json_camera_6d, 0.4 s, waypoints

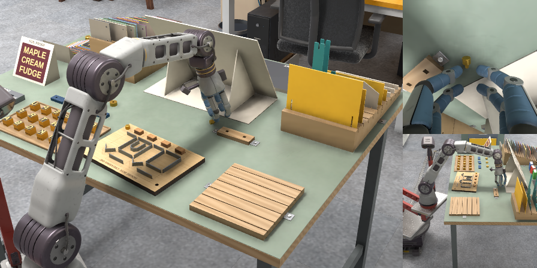R 55 -66 1791, 26 78 57, -36 -48 80, 22, tips 18 -19 147, 18 19 147, -18 20 147, -18 -20 146. Base. Camera 1758, -3 -85 -53
{"arm": {"position": [0.055, -0.066, 1.791], "rotation": [-0.898, 0.414, -0.152, -0.355, -0.476, 0.805], "gripper": 0.022, "thumb": [0.018, -0.019, 0.147], "index": [0.018, 0.019, 0.147], "middle": [-0.018, 0.020, 0.147], "ring": [-0.018, -0.020, 0.146]}, "base": [0.000, 0.000, 0.000]}

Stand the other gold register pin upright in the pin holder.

{"arm": {"position": [0.014, -0.064, 1.776], "rotation": [-0.930, 0.229, -0.288, -0.365, -0.475, 0.800], "gripper": 0.023, "thumb": [0.018, -0.020, 0.146], "index": [0.018, 0.019, 0.147], "middle": [-0.018, 0.020, 0.146], "ring": [-0.018, -0.020, 0.146]}, "base": [0.000, 0.000, 0.000]}
